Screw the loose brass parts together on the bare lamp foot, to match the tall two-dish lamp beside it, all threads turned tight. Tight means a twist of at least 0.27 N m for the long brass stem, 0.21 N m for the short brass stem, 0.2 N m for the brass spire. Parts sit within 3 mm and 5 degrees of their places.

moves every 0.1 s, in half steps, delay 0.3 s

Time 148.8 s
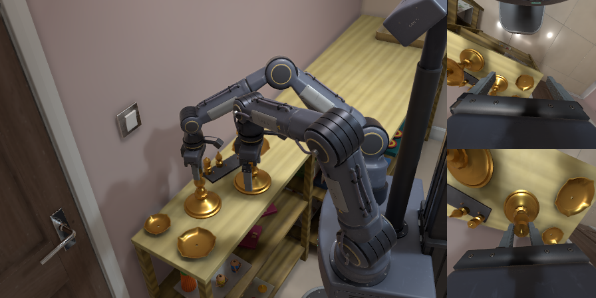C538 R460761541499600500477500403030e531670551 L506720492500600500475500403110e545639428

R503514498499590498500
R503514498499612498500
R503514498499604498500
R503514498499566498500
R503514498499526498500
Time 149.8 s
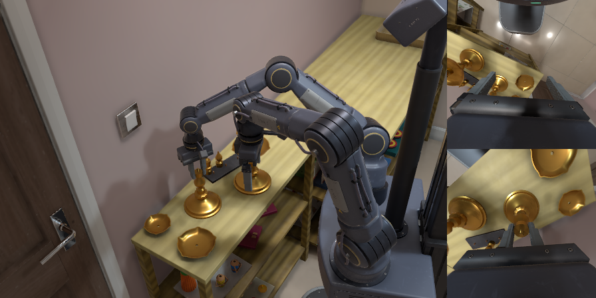C538 R460761541500600500413500451030e531668545 L506720492500600500475500403110e545639428

hold
hold
hold
R503520498500542500500
R503520498500578500500
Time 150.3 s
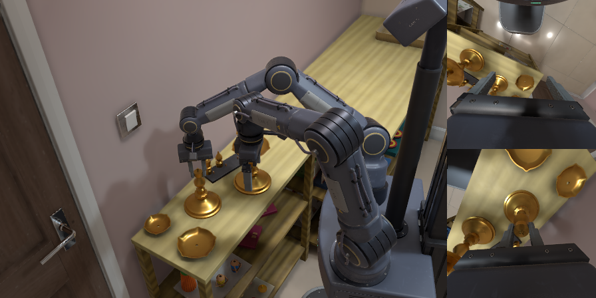C538 R460761542500600500401500488030e531668542 L506720492500600500475500403110e545639428

R503522498500562500500
hold
hold
hold
R503522498500546500500
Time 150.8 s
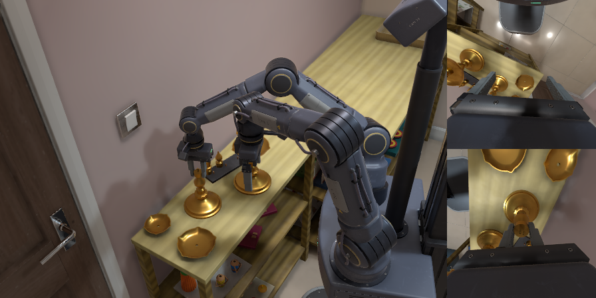C538 R460761542500600500403500526030e530667539 L506720492500600500475500403110e545639428

R503522498500592500500e493506483
R503522498500608500500
R503522498500604500500
R503522498500566500500
hold
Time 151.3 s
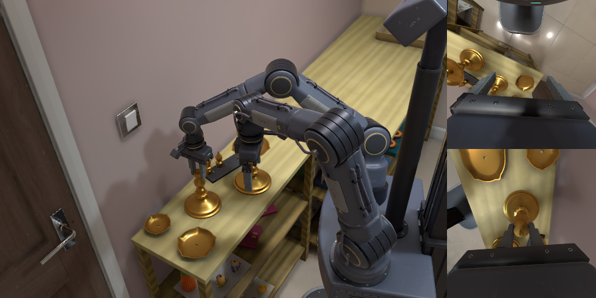C538 R460761541500600500430500572030e530667535 L506720492500600500475500403110e545639428

hold
hold
R503522498500534500500
R503522498500562500500
R503522498500546500500
